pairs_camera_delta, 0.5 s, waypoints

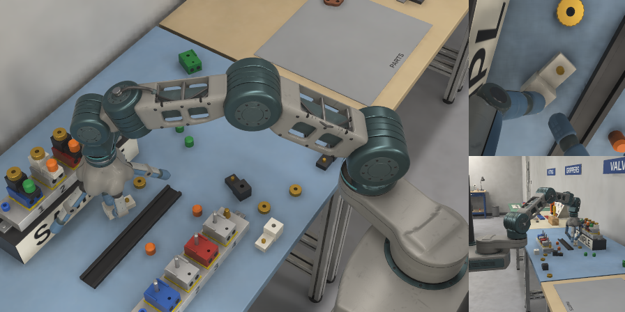R -252 102 1350, 0 64 77, 54 65 -53, 13, tips 0 -16 157, 124 0 138, 0 16 157, -124 0 138. Base. Camera 1149, 0 -64 -77

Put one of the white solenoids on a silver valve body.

position x=+15 y=+6 z=-8 rotation rx=-0.3 ry=+0.4 rz=-0.4 grip=+1 thumb thumb_x=+0 thumb_y=-1 thumb_z=+1 index index_x=+0 index_y=+0 index_z=+0 middle middle_x=+0 middle_y=+0 middle_z=+0 ring ring_x=+0 ring_y=+0 ring_z=+0 | base forward=+0 left=+0 turn_left=+0.0
